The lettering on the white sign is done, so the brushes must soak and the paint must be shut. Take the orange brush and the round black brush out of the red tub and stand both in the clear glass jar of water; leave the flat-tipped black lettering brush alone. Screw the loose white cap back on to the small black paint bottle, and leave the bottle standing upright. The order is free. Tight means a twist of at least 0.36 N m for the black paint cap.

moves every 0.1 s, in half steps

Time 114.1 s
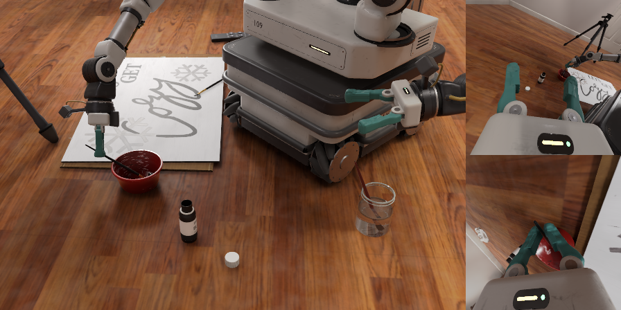C537 R420682492499583444484556582003e457603579 L549613427401513493491492599072e622544473

R501458499499498501500
R506440497496498501500e495468521
R518426496491494506500e498464535
R537422489483488511500
R563428481473480518500
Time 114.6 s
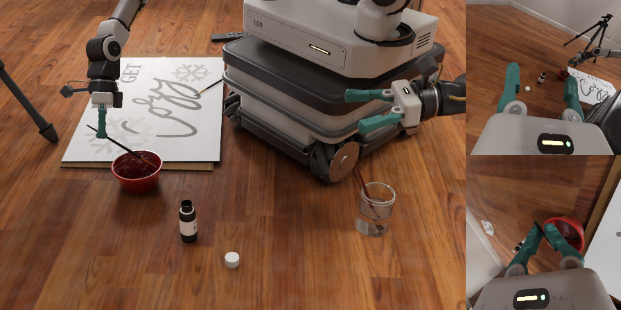C537 R425667490497578437476560576003e456595586 L549613427401513493491492599072e622543473

R584436474463474522500
R598444469460470525500
R605448468460468525500
R609454466461468526500e509510527
R614456465463468525500e510524521
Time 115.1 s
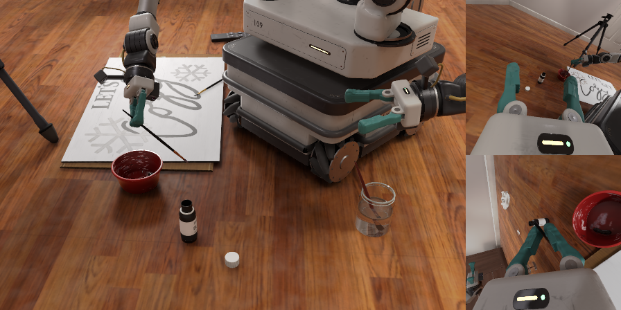C537 R449654483501554416446571545003e458592596 L549613427401513493491492599072e622544473

R617460465464468524500
R617462465466468522500
R617464465469466522500
R618466466471466522500
R618470466473466521500
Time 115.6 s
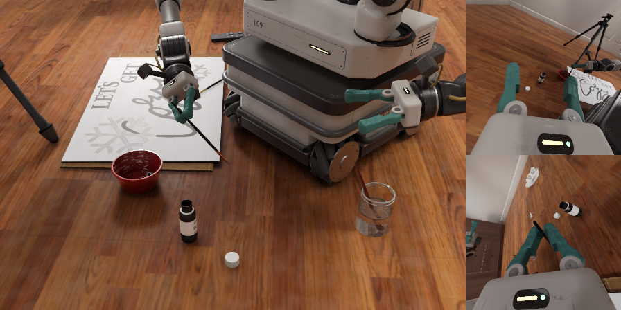C537 R477646474518533407425565509003e462604597 L549613427401513493491492599072e622543473

R618472466473466521500
R619474468474464522500
R619476468474464522500
R618478469477464522500
R616480471478464521500
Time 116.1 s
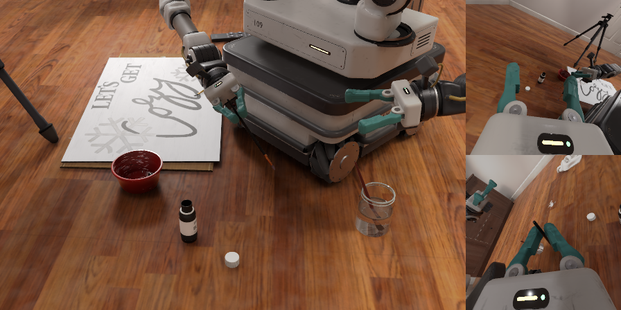C537 R506640466540519411417548473003e461611586 L549613427401513492491492599072e622543473

R615480469478462521500
R615482469481460521500
R615484469481460521500
R615486469483460522500
R614490471483458522500
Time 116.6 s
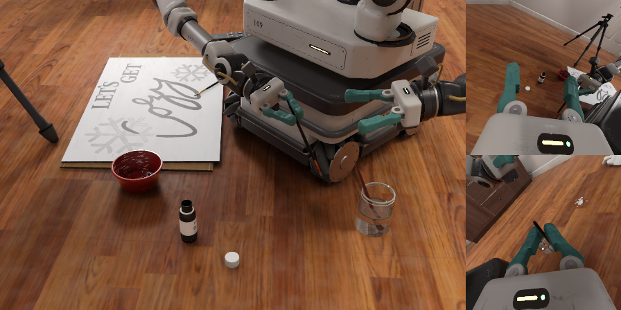C537 R534637458565516426425526439003e459606561 L549613427401513492491492599072e622543473

R614490471484456524500
R614492471484454524500
R609494472484452524500
R601498475487454524500
R587496477490458521500
